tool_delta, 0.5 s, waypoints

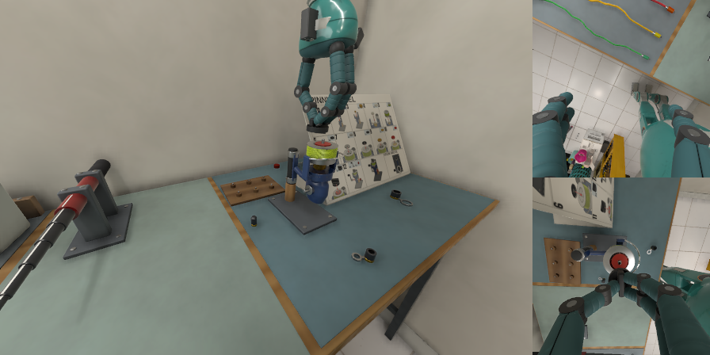R 90 36 321, 2 100 -5, 58 -5 -81, 3, tips 0 -10 145, 12 10 146, -12 10 146. L -369 -65 -211, 0 100 1, 62 0 78, 126, tips 0 75 145, 12 -74 147, -12 -74 147. Base. Head -46 26. Camera 272, 0 43 90, 100 0 0

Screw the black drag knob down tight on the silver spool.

R522500506500502474497t500524486i500481491m500481491 L500500499500500502500 B500500500 E502500
